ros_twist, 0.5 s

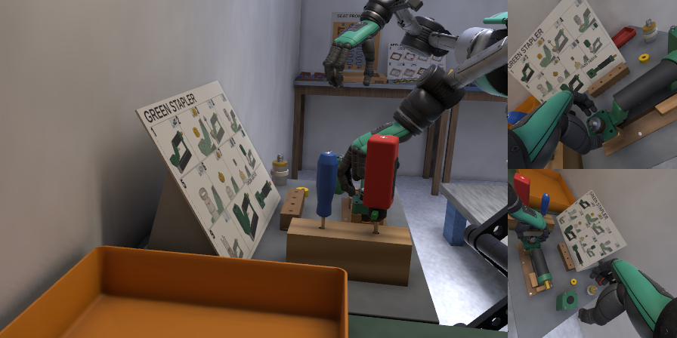R 426 -214 1065, -1 -1 -100, 94 34 -1, 63, tips 15 8 124, 21 86 125, 4 86 125, -12 86 122, -28 88 109. L 471 50 894, 0 0 -100, -96 29 0, 43, tips 15 -18 124, 24 -76 125, 6 -76 125, -10 -40 66, -21 -39 60. Base. Camera 805 917 1186, -13 -95 -27, -99 13 2

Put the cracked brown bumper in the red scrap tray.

right_twist: {linear: {x: 0.000, y: 0.000, z: 0.000}, angular: {x: 0.00, y: 0.00, z: 0.00}}
right_gripper: {position: 0.063}
right_thumb: {thumb_x: 0.000, thumb_y: 0.000, thumb_z: 0.000}
right_index: {index_x: 0.000, index_y: 0.000, index_z: 0.000}
right_middle: {middle_x: 0.000, middle_y: 0.000, middle_z: 0.000}
right_ring: {ring_x: 0.000, ring_y: 0.000, ring_z: 0.000}
right_little: {little_x: 0.000, little_y: 0.000, little_z: 0.000}
left_twist: {linear: {x: 0.000, y: -0.002, z: -0.004}, angular: {x: 0.00, y: 0.00, z: 0.00}}
left_gripper: {position: 0.043}
left_thumb: {thumb_x: 0.001, thumb_y: 0.000, thumb_z: 0.002}
left_index: {index_x: 0.000, index_y: 0.000, index_z: 0.000}
left_middle: {middle_x: 0.000, middle_y: 0.000, middle_z: 0.000}
left_ring: {ring_x: 0.000, ring_y: 0.000, ring_z: 0.000}
left_little: {little_x: 0.000, little_y: 0.000, little_z: 0.000}
cmd_vel: {linear: {x: 0.000, y: 0.000}, angular: {z: 0.000}}
